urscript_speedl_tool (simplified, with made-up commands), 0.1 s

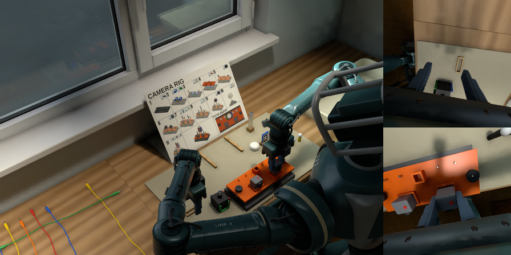R 247 1081 1027, 0 100 0, 79 0 61, 35. L -54 1072 853, 0 100 0, -53 0 85, 60. Base. Camera 1188, -3 65 76, 100 5 0

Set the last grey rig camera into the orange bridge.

right: speedl(in_tool([-0.008, -0.002, 0.020, 0.04, -0.08, 0.01]), a=5)
right: rq_move(193)
left: speedl(in_tool([0.000, 0.000, 0.000, 0.00, 0.00, 0.00]), a=5)
left: rq_move(116)
set_base([0.000, 0.000, 0.00])
